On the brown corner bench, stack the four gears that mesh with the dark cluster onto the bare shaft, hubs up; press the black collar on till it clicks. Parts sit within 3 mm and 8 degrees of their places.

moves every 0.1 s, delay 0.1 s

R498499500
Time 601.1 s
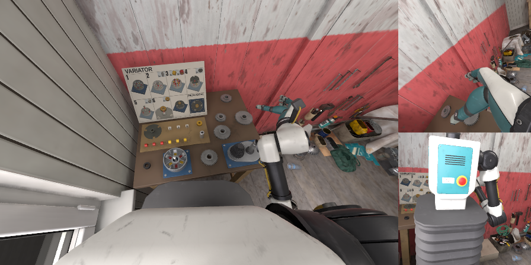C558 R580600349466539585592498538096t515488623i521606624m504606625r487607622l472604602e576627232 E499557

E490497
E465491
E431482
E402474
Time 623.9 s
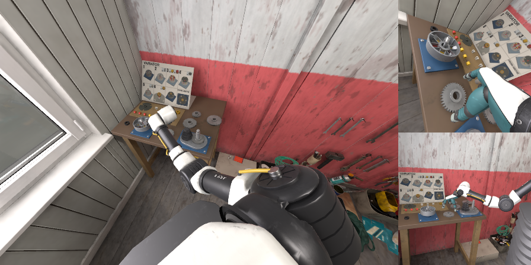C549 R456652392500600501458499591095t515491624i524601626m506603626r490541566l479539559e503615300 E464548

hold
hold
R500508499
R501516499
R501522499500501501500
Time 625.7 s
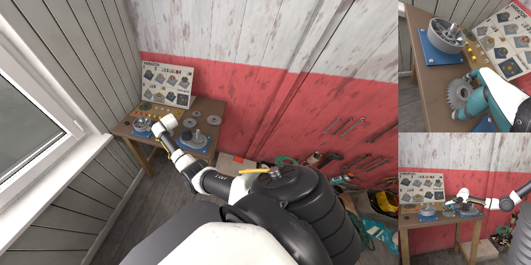C549 R455664393499600502459498591084t515497624i524595626m506595625r490541566l479539559e504616301 E464548

Rt501525501i499496502m500490500r500500497l500500498
Rt502536499i499489503m500485499l501500497
Rt502535499i499488502r500500497
Rt502535498i499486501m500483498r500500497l501501497
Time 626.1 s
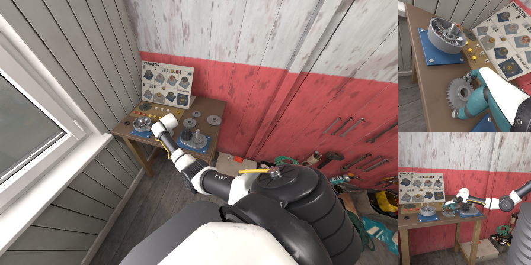C549 R455664393499600501459498591082t515499624i524596627m506595625r490541563l479539557e504616301 E464548

Rt502534498m500483499
Rr500500497l500500498
R500501499l500500498
R500499499r500501497l500500498
R500495499
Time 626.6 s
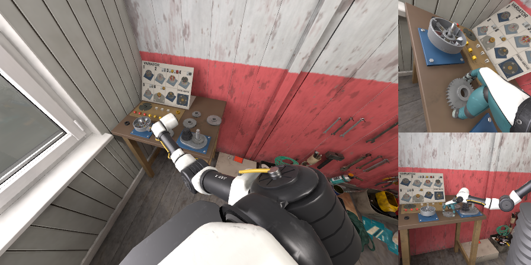C549 R455664393499600501459499591081t515499625i524595627m506595625r490541558l479540553e504616301 E464548

R500489499l500501498
R501484498501501500500r499501498
R503474497501503500500
R506465495501505500500
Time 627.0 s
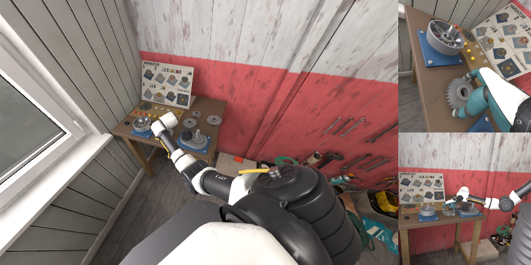C549 R456660392499600501460498592081t515500625i524595627m506595625r490542556l478541551e505617299 E464548

R513455494501508500500m500482498r500501499l500501500
R522452491500509500500
R531453489500510500500
R537457487500511499500
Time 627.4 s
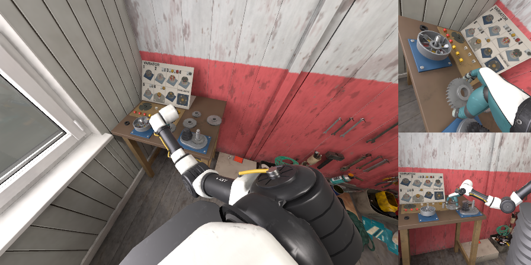C549 R464643390499600502471497596080t515500625i524595627m506595625r490543556l478541551e507619297 E464548

R543463485500511499500
R547467484500511499500
R549474482499511500500
R550480482499511500500
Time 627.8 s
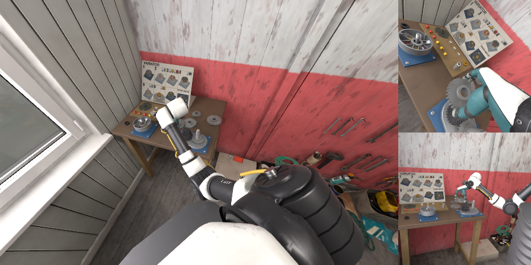C549 R481631384499600503486497599080t515500625i524595627m506595625r490543556l478541551e514623296 E464548

R552487482500511499500
R551494483500510499500
R544501484500509499500
R532504488499506500500
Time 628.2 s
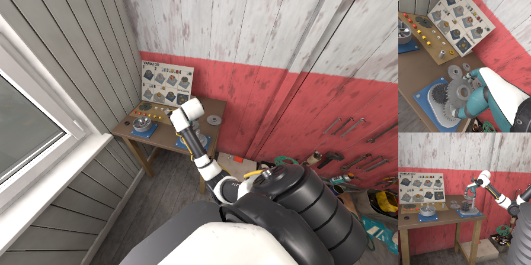C549 R500629377500600503500497600080t515500625i524595627m506595625r490543556l478541551e530628294 E464548

R519504492499504500500t500532498i498486502
R509500496500502499500
hold
hold
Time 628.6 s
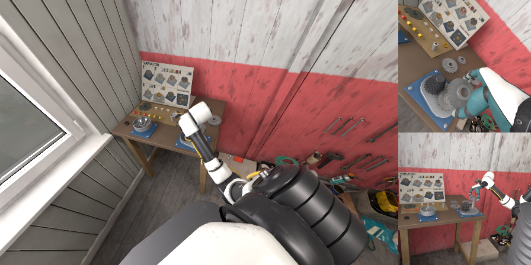C549 R505631376500600502503498600081t515500625i523596627m506595625r490543556l478541551e536628292 E464548

hold
hold
hold
hold
R499504499500500502500
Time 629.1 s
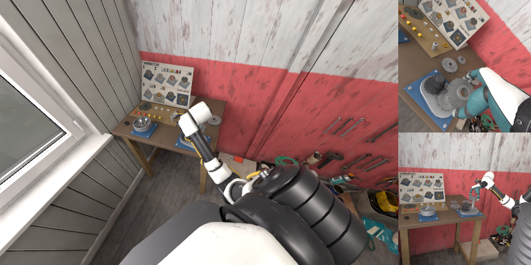C549 R505631376501600502503498600081t515500625i523596627m506595625r490543556l478541551e536628292 E464548

R499511499500500503500
R500513499499500503500
R500509499
R500507499
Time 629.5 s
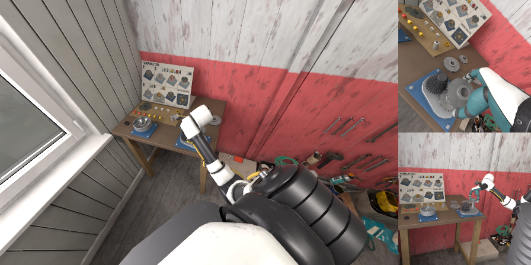C549 R505636376497600502503499600081t515500625i523596627m506595625r490543556l478541551e539629291 E464548

R500509498
R500513498
R499518499
R499519499
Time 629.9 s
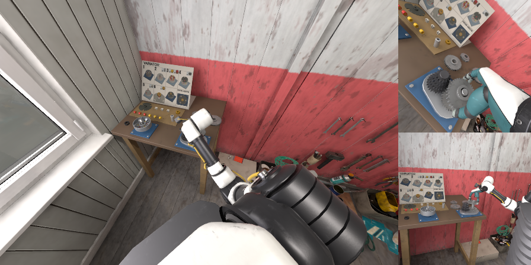C549 R505642376497600501503499600081t515500625i523595627m506595625r490543556l478541551e541630288 E464548

R500518499501500500500
R500513499
R500509499
R499506499
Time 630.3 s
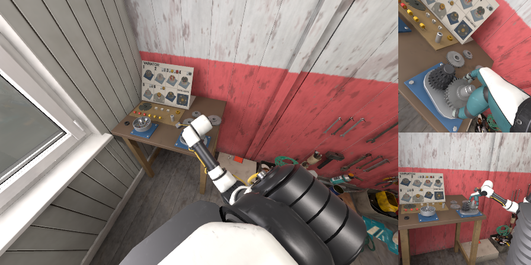C549 R505649376497600502503498600081t515500625i523595627m506595625r490543556l478541551e541631285 E464548

R500506499
hold
R500499499
hold
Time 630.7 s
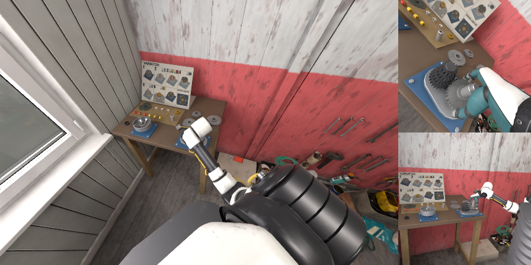C549 R505651376497600502503498600082t515499624i523596627m506595625r490543556l478541551e542631284 E464548

hold
R499500499t500516501i499493501m501491500
Rt500501500i500499500m500499500
Rt500498500i500502500m500502500
Rt500497500i500504499m500504500
Rt500491499i500505499m500511500r500499502l500499501
Rt501490498i500505498m500511500r500498506l500499504
Rt501493499i500508498m500506500r500499504l500499503
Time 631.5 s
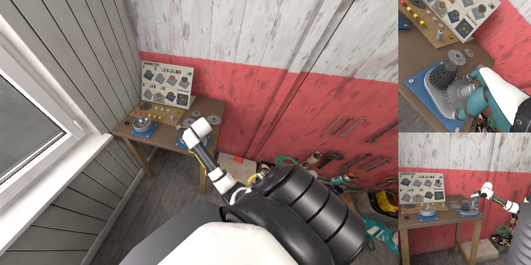C549 R505651376497600502503498600095t514491624i523599626m506604625r490542557l478541552e541631284 E464548

R500498499i500506498r500499503l501499505
Rr500499505
Rt500501500l500500503
R500492499r500500504l500500502
